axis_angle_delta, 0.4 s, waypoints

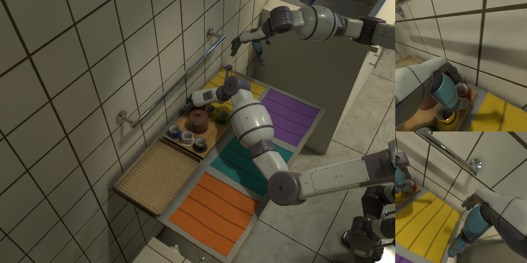R 833 -160 166, 0 0 -100, 100 0 0, 119, tips 21 -14 152, 30 130 154, 6 130 155. L 932 107 53, 37 -26 -89, -67 -74 -6, 44, tips 21 -26 153, 30 -91 155, 6 -89 154. Base. Camera 310 1066 1278, 35 -52 -78, -85 -52 -2

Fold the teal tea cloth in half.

left gripper: 5.7; thumb: 0.0 0.6 0.0; index: 0.0 -0.5 0.0; middle: 0.0 -0.8 0.0
base: 0.0 0.0 0.0
